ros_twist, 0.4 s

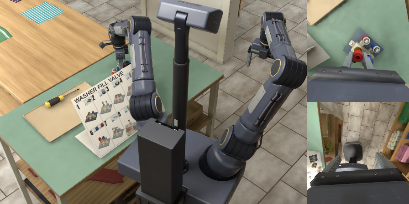R 418 -152 364, 0 0 -100, 0 -100 0, 110. L 425 585 100, 0 0 -100, 77 64 0, 31. Base. Camera -909 -441 1383, 62 39 -68, 51 -86 -2

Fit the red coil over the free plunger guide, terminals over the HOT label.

right_twist: {linear: {x: 0.000, y: 0.000, z: 0.000}, angular: {x: 0.00, y: 0.00, z: 0.00}}
right_gripper: {position: 0.110}
left_twist: {linear: {x: -0.001, y: -0.001, z: -0.025}, angular: {x: 0.00, y: 0.00, z: 0.00}}
left_gripper: {position: 0.000}
cmd_vel: {linear: {x: 0.000, y: 0.000}, angular: {z: 0.000}}
